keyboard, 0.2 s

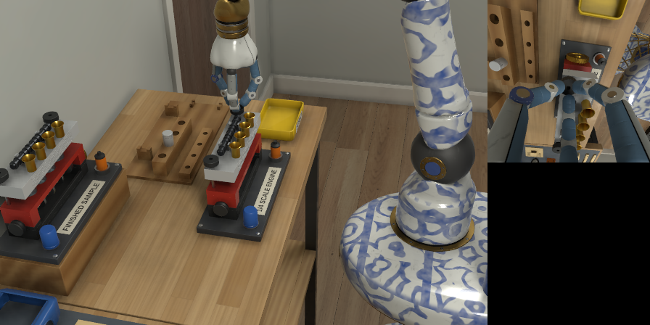R -49 713 1168, -1 100 0, 80 1 -60, 13, tips 0 -15 147, 12 7 147, -12 7 147. Base. Camera 872, -3 60 80, 100 5 0

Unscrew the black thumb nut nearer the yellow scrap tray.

> r6 w1 z10
